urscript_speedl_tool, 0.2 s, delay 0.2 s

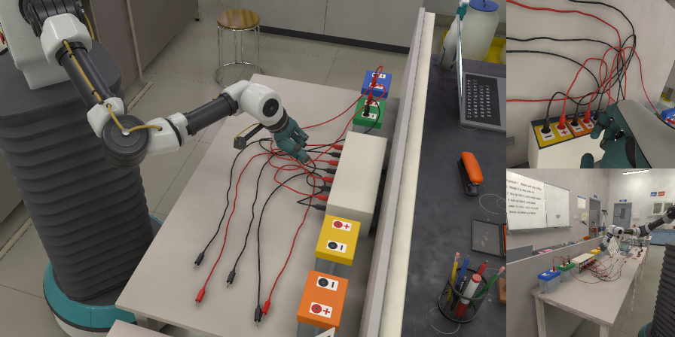R 139 832 939, 74 59 -33, -14 61 78, 11, tips 18 29 107, 18 65 108, 6 43 74, -10 40 66, -21 39 59. Base. Camera 1019, 0 67 74, 100 0 0

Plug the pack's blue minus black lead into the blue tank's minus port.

speedl(in_tool([0.161, 0.038, 0.001, -0.53, 0.17, -0.41]), a=5)
rq_move(227)
set_thumb([0.000, 0.000, 0.000])
set_index([0.000, 0.000, 0.000])
set_middle([0.000, 0.000, 0.000])
set_ring([0.000, 0.000, 0.000])
set_little([0.000, 0.000, 0.000])
set_base([0.000, 0.000, 0.00])
